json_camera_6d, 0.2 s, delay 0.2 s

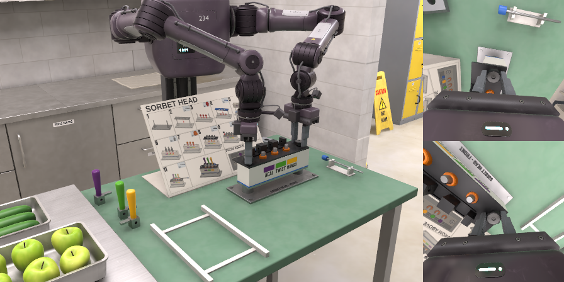R 112 50 1219, 1 94 35, -11 35 -93, 32. L 291 1 1335, 2 93 36, 63 27 -73, 30. Base. Camera 604, -2 -93 -36
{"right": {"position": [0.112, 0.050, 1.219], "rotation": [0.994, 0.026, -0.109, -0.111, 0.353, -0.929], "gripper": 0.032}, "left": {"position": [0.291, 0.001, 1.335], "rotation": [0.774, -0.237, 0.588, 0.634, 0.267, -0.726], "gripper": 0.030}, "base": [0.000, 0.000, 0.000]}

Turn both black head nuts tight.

{"right": {"position": [0.112, 0.049, 1.221], "rotation": [0.579, 0.279, -0.766, -0.815, 0.219, -0.537], "gripper": 0.018}, "left": {"position": [0.292, 0.001, 1.334], "rotation": [0.988, 0.041, -0.152, -0.156, 0.351, -0.923], "gripper": 0.018}, "base": [0.000, 0.000, -0.001]}
